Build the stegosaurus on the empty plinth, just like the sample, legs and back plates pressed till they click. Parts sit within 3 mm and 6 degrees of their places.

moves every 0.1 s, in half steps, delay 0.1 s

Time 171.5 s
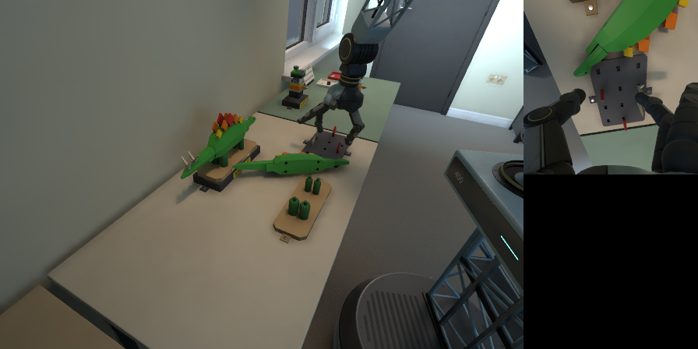C538 R566615462496600503425495566088t500444676i530623659m500554678r470625657e596452397

R415490465483550489500e441526478
R412492465481554491500
R419494466480552495500
R428494469483546498500
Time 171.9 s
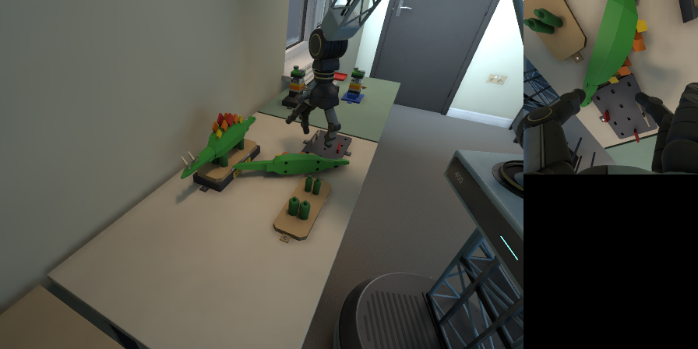C538 R549613454503600491454510588088t500444676i530623659m500554678r470625657e584457392

R441494475486536501500
R455496481489528500500
R470498486492520500500
R481498491494512500500
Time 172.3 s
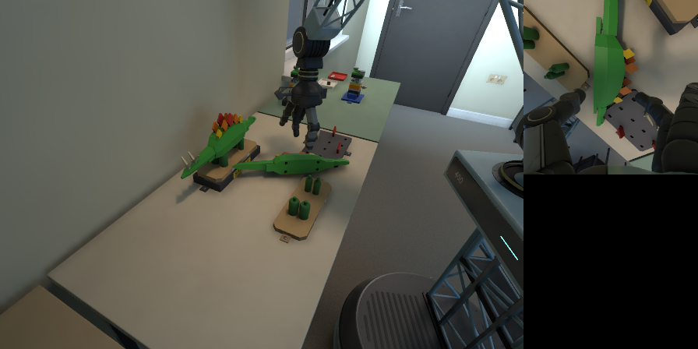C538 R538612449500598481477519596088t500444676i530623659m500554678r470625657e577461391

hold
R497500500
hold
hold
hold
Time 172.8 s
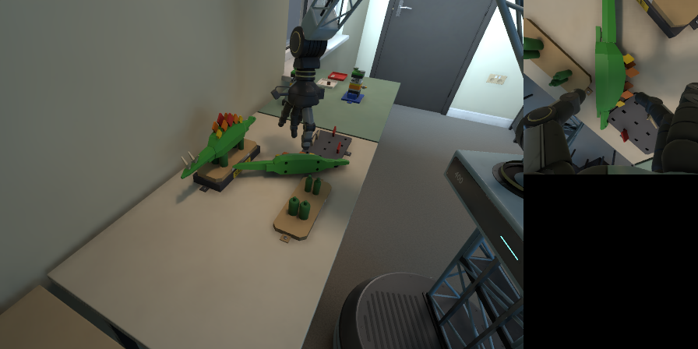C538 R536612448499598479481520596088t500444676i530623659m500554678r470625657e576462391

hold
R497500500 B499500500
R494500500 B498500500
R493500502 B496500500
R492498500 B495500500
R489498500 B494500500
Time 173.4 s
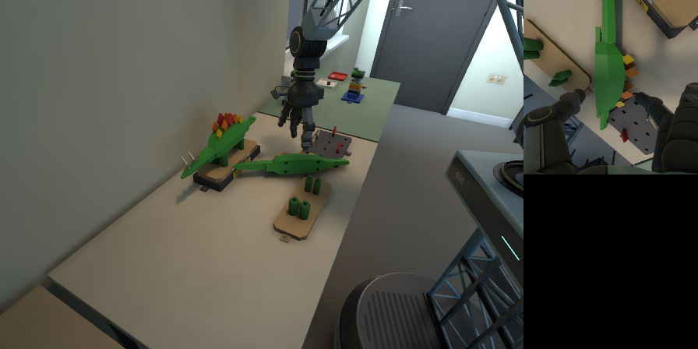C538 R536612448499598479481520596088t500444676i530623659m500554678r470625657e577463391

R486500501 B493500500
R485502502 B492500500
R483500503 B491500500
R479498502 B490500500
